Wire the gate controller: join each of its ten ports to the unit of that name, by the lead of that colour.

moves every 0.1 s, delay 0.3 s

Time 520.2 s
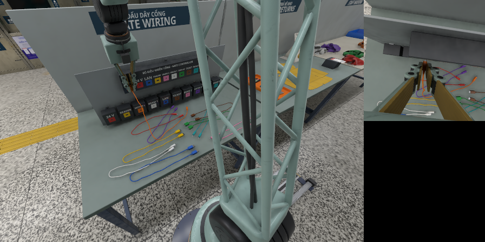C545 R434594411489598518587500550010e504451315 E471544

R497500507
hold
hold
R498500504
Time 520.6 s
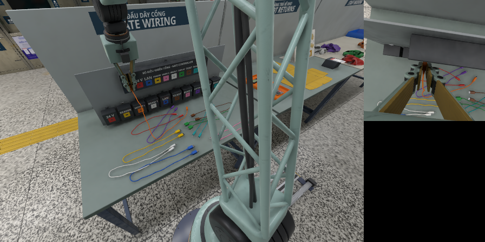C545 R433594412490598517587500550010e503451317 E471544

R500500502503501501510
R500500501
hold
hold
R501498500
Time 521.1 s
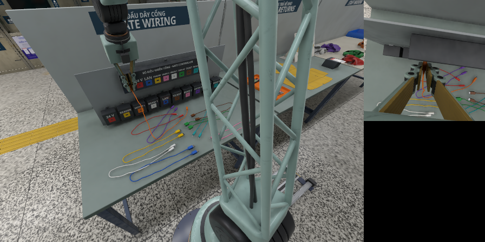C545 R433594412489598519587500550012e504451315 E471544

R503491497
R507483494
R519480498500502500500
R533484505500505500500
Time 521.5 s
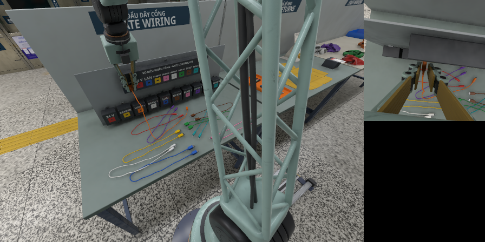C545 R434594412489597520587500549021e504450315 E471544

R542495513500507501500
R544507517500507500500
R544518520501508500500
R542522518501509499500
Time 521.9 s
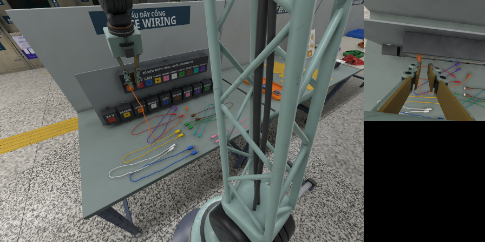C545 R442587412489597521589500546021e510447309 E471544

R541526517501508499500
R537530517502508499500
R538532516502508498500
R536534515502508498500
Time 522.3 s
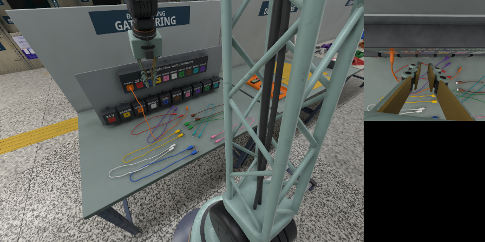C545 R461592419490597522593502536021e516447312 E471544

R536534516502509499500
R537533515502508499500
R537533516501508498500
R537533515501508498500
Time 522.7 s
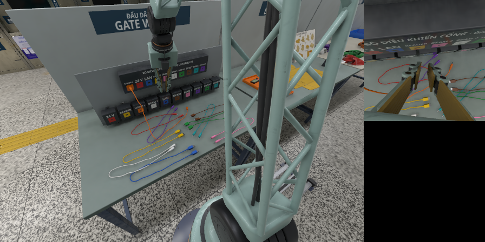C545 R477606426492597525597502525021e518450321 E471544

R536533516502508499500
R536532515502508499500
R532529513502507498500
R526524511502506498500
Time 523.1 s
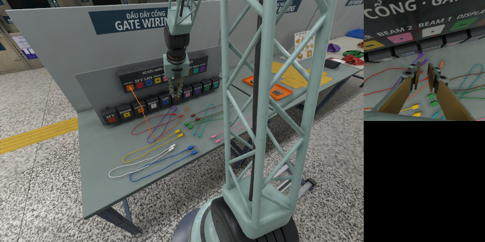C545 R493620433495596526599501513021e521454332 E471544

R519517508501505499500
R513512506501503499500
R507507503
hold
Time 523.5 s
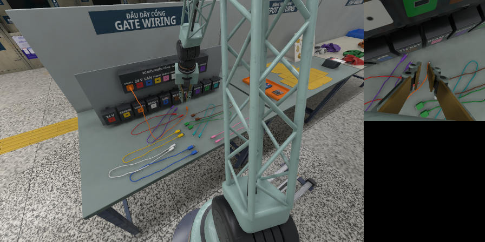C545 R507632439498596528600501503021e524459343 E471544

R500500500500501499500
hold
hold
hold
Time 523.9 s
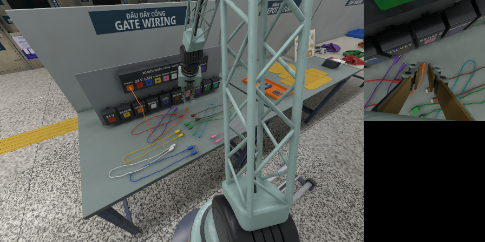C545 R511636440499596529600501501021e525461346 E471544

hold
R500511498
R500522497
R499529497
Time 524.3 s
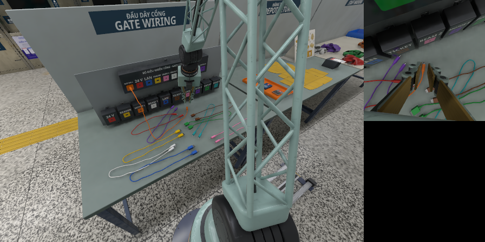C545 R511636440500596529600500500021e524461346 E471544

R499527496501499500500
R500523497
R500516497
R500508498
